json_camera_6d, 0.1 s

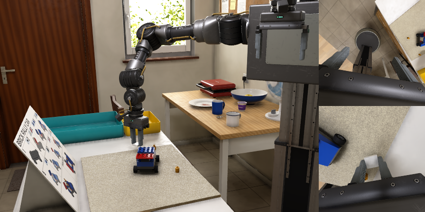R -98 161 1366, 3 97 25, -78 -14 62, 31. L 349 -148 898, 3 97 25, -82 -12 56, 110. Base. Camera 560, -3 -97 -25
{"right": {"position": [-0.098, 0.161, 1.366], "rotation": [-0.630, 0.215, -0.746, -0.776, -0.137, 0.616], "gripper": 0.031}, "left": {"position": [0.349, -0.148, 0.898], "rotation": [-0.572, 0.225, -0.789, -0.820, -0.122, 0.559], "gripper": 0.110}, "base": [0.000, 0.000, 0.000]}

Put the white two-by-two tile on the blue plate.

{"right": {"position": [-0.089, 0.131, 1.317], "rotation": [-0.501, 0.234, -0.833, -0.865, -0.101, 0.492], "gripper": 0.000}, "left": {"position": [0.349, -0.148, 0.897], "rotation": [-0.572, 0.225, -0.789, -0.820, -0.123, 0.559], "gripper": 0.110}, "base": [0.000, 0.000, 0.000]}
